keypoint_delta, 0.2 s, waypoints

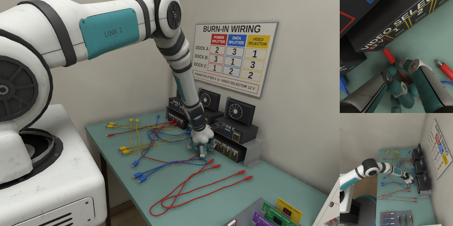R 205 483 802, 39 88 29, -71 48 -51, 39, tips 0 28 100, 8 -1 147, 16 22 108, -16 22 108, -7 -1 147. Base. Camera 1305, 2 36 93, 100 -6 0

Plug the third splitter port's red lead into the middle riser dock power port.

R490498494503498503497503498t500500500i480501487m500500500r500500500l518502488 B500500500
